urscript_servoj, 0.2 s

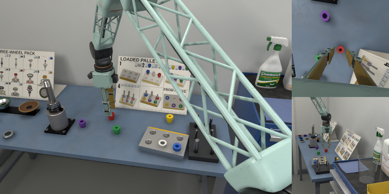R joints 52 60 81 -1 41 -51, 591 -714 73, -2 1 -100, 0 -100 -1, 52. Torso joints 232. Base. Camera 217 219 816, 16 -81 -56, -98 -17 -2
servoj([0.9011, 1.0453, 1.4132, -0.0149, 0.7078, -0.8912])
rq_move(180)
set_torso([0.232])
set_base([0.000, 0.000, 0.0000])

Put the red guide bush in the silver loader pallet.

servoj([0.9036, 1.0401, 1.4334, -0.0094, 0.6729, -0.8977])
set_base([0.000, 0.000, 0.0002])
